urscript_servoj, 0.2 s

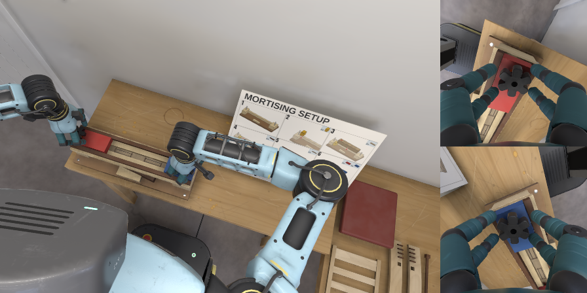R joints 81 26 -98 115 77 -83 -67, 353 -26 927, 0 0 -100, -93 38 0, 44, tips 19 -30 131, 19 30 131, -19 30 131, -19 -30 131. L joints 77 86 -94 128 -102 77 67, 352 325 927, 0 0 -100, 92 38 0, 43, tips 18 29 131, 19 -30 131, -19 -29 131, -19 29 131. Torso joints 747. Base. Camera 124 -131 1757, 37 4 -93, 30 -95 8
servoj([1.4177, 0.4454, -1.7095, 2.0051, 1.3516, -1.4439, -1.1704]) # right
rq_move(155) # right
set_thumb([0.019, -0.030, 0.131]) # right
set_index([0.019, 0.030, 0.131]) # right
set_middle([-0.019, 0.030, 0.131]) # right
set_ring([-0.019, -0.030, 0.131]) # right
servoj([1.3423, 1.4986, -1.6483, 2.2393, -1.7825, 1.3404, 1.1615]) # left
rq_move(157) # left
set_thumb([0.018, 0.029, 0.131]) # left
set_index([0.019, -0.030, 0.131]) # left
set_middle([-0.019, -0.029, 0.131]) # left
set_ring([-0.019, 0.029, 0.131]) # left
set_torso([0.747])
set_base([0.000, 0.000, 0.0000])

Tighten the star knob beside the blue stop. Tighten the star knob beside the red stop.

servoj([1.4623, 0.4405, -1.7516, 2.0043, 1.3803, -1.4047, -1.8460]) # right
rq_move(156) # right
servoj([1.3204, 1.5011, -1.6278, 2.2371, -1.7787, 1.3345, 1.8364]) # left
set_middle([-0.019, -0.030, 0.131]) # left
set_torso([0.748])
